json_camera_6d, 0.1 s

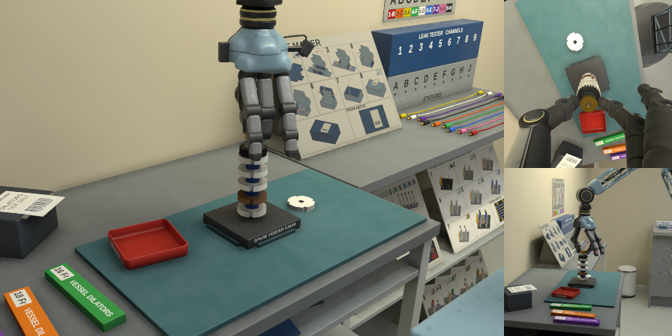R 4 -68 969, -3 93 38, 31 37 -88, 30, tips 0 -26 176, 30 95 176, 0 26 179, -30 94 176. Camera 505, 2 -92 -38
{"arm": {"position": [0.004, -0.068, 0.969], "rotation": [0.949, -0.095, 0.301, 0.314, 0.368, -0.875], "gripper": 0.030, "thumb": [0.000, -0.026, 0.176], "index": [0.030, 0.095, 0.176], "middle": [0.000, 0.026, 0.179], "ring": [-0.030, 0.094, 0.176]}}

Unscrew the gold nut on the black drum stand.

{"arm": {"position": [0.004, -0.068, 0.970], "rotation": [1.000, 0.030, -0.001, -0.012, 0.381, -0.925], "gripper": 0.036, "thumb": [0.000, -0.030, 0.176], "index": [0.030, 0.095, 0.176], "middle": [0.000, 0.029, 0.179], "ring": [-0.030, 0.094, 0.176]}}
